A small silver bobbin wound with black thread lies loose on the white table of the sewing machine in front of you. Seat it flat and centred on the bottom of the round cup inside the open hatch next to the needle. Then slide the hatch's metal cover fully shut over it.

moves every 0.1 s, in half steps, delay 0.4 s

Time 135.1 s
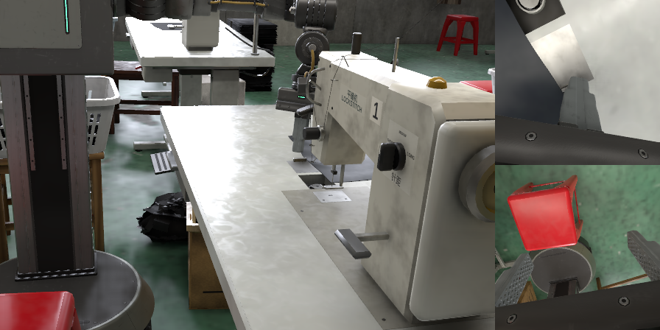C520 R345566469500600500403500476110e297484506 L532604558494598482407501537000e537532630

L502520486
L507514470
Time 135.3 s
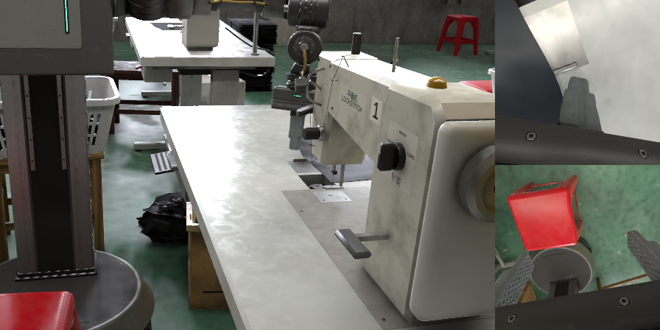C520 R345566469500600500403500476110e297484506 L531605562497599486405501530000e537532631

L509508456
L512504448e503516450
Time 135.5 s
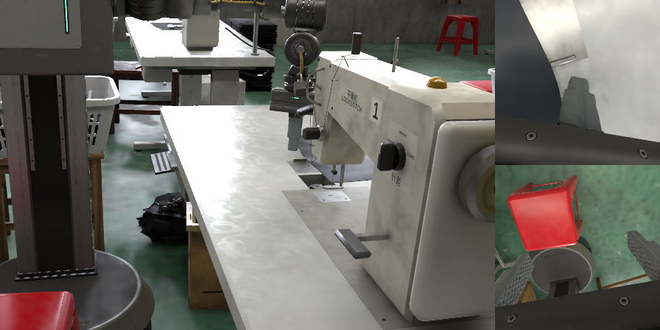C520 R345566469500600500403500476110e297484506 L531607563497599488404500528000e537532630

L512500444e504506446
L514498442e502498444
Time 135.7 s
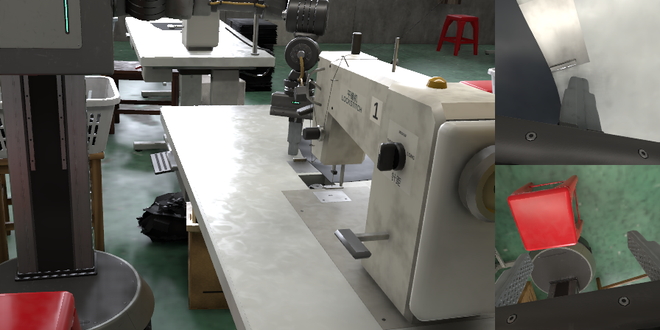C520 R345566469500600500403500476110e297484506 L532609561497599488404500528000e537533629

L514498444e500498448
L512498446e497500450
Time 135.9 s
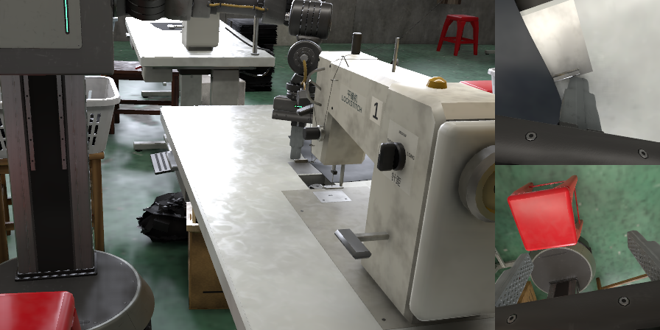C520 R345566469500600500403500476110e297484506 L533609557497599488404500528000e537535625

L509498456e497500458
L507498468e497500472
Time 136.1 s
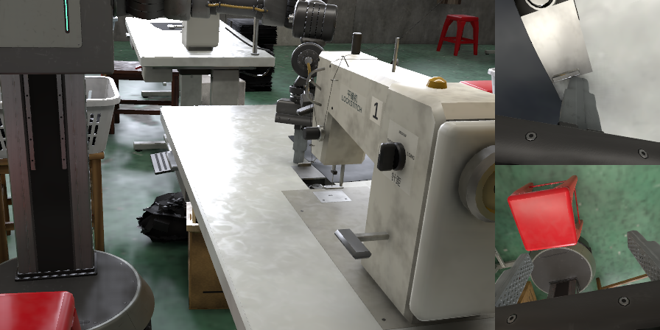C520 R345566469500600500403500476110e297485506 L534610550497599488404500528000e538536617

L505500478e499498478
L502500484e498496486
